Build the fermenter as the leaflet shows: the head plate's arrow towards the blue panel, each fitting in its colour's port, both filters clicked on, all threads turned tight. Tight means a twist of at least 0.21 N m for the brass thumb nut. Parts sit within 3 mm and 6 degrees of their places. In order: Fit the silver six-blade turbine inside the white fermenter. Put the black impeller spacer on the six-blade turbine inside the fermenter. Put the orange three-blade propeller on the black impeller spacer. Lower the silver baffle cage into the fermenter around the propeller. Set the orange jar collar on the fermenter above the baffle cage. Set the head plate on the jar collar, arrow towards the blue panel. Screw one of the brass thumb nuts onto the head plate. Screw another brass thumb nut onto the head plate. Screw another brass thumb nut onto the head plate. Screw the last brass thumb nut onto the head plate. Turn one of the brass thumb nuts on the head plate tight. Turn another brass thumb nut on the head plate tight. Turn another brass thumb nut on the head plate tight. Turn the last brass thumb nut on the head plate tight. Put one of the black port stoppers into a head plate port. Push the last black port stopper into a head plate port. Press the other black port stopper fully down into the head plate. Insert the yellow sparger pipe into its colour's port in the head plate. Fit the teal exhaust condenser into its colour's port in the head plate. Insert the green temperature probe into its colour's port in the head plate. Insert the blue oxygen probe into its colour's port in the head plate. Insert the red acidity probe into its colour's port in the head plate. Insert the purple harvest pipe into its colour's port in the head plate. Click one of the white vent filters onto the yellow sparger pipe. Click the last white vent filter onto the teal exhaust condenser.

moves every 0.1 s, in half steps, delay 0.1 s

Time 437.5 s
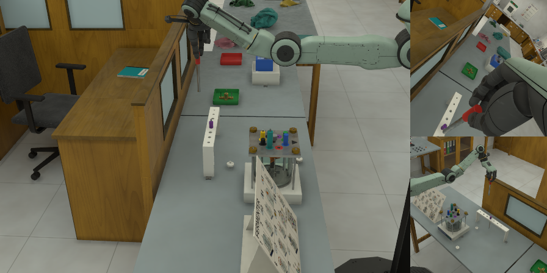C529 R487657694501600508514492599008t520542648i530570650m508569649r487552568e564638646

hold
R500500500
B498500501
B492500505
B483500511
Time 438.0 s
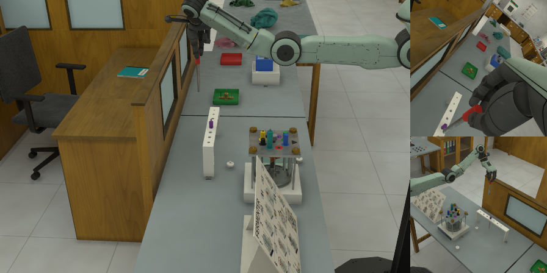C529 R488657694501600507513493599008t520542648i530570650m508569649r487552568e565638646

B474500518
B466499524
R506494498 B459499529
B452498532
R502498499 B447498534
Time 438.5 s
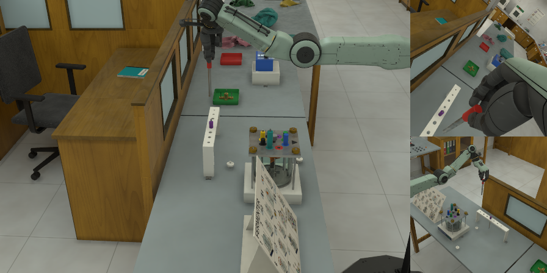C529 R501657681500600507505493600008t520542648i530570650m508569649r487552568e579637639

B443498536
B441498536
B439498538
B439498538
B441498538
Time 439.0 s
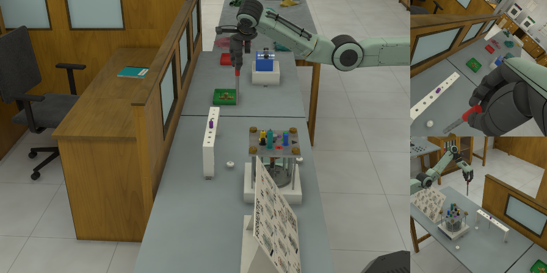C529 R527657660499600507491493599008t520542648i530570650m508569649r487552568e609637630

B443498536
B447498533
Rm500496499 B452498530
B459498526
B466499520
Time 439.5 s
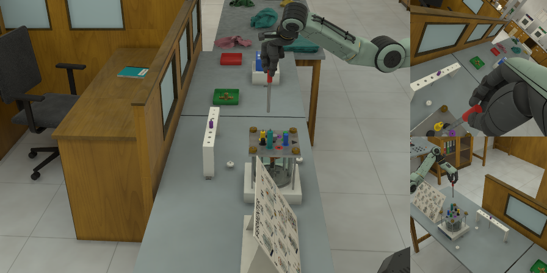C529 R554656643498600507478492597008t520542648i530570650m508570649r487552568e640638624

B474499514
R495502504 B482499510
B491499506
R497502500
hold
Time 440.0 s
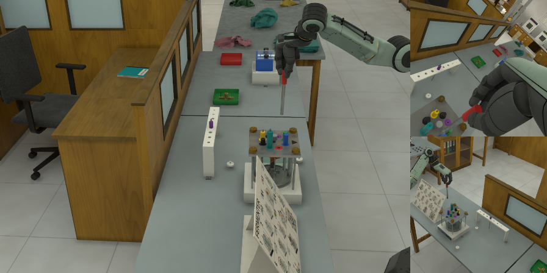C529 R564656639498600507474493596008t520542648i530570650m508570650r487552568e653638624

hold
hold
hold
R504520502 B500500500
R501548502
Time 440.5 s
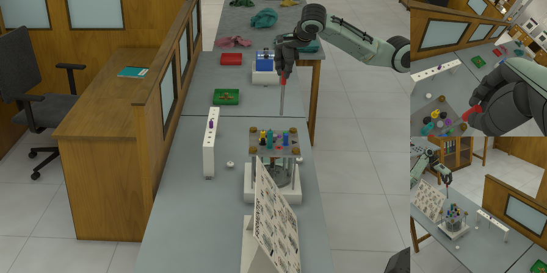C529 R563657639498600507474493596008t520542648i530570650m508570650r487552567e653638624

R498574501
R498584504
R502584506
R504576505498502501500
R503562500
